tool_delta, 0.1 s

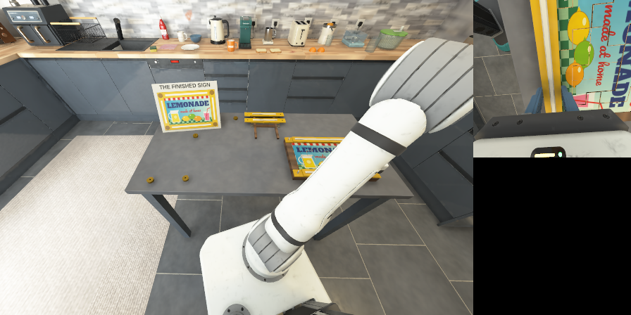R 501 551 378, 1 100 0, 2 0 100, 35. Base. Head -18 50. Camera 595, 0 77 64, 100 0 0

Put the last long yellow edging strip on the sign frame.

R500499502500501500465
